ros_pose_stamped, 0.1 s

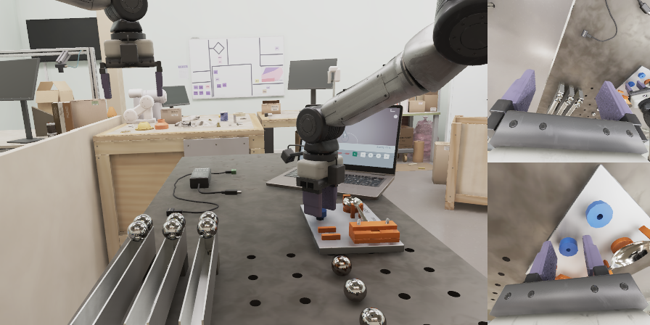R 390 -391 994, 0 0 -100, 52 -85 0, 42. L 542 -34 1242, 0 0 -100, 0 -100 0, 94. Base. Camera -298 -71 1262, 95 -22 -22, -23 -97 -4
right_pose: {position: {x: 0.3904, y: -0.3914, z: 0.9943}, orientation: {x: -0.962, y: -0.273, z: 0.001, w: 0.000}}
right_gripper: {position: 0.0419}
left_pose: {position: {x: 0.5423, y: -0.0339, z: 1.2419}, orientation: {x: -1.000, y: -0.001, z: 0.000, w: 0.000}}
left_gripper: {position: 0.0940}
base: {forward: 0.0000, left: 0.0000, turn_left: 0.000}

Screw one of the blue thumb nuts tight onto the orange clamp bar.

right_pose: {position: {x: 0.3904, y: -0.3914, z: 0.9873}, orientation: {x: -0.962, y: -0.272, z: 0.001, w: 0.000}}
right_gripper: {position: 0.0369}
